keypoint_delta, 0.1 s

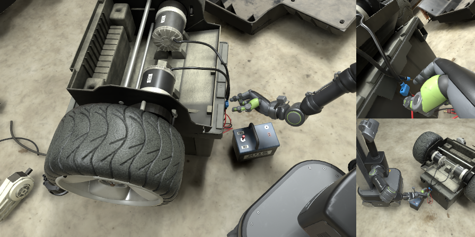R 116 882 523, -97 20 -14, -8 27 96, 21, tips 16 24 113, 18 72 113, 7 50 70, -12 47 63, -26 44 58. Camera 1119, -9 88 47, 99 10 0

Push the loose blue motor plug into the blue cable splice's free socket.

R495499496500498496499501505t500500500i499504500m500500500r500500500l500500499
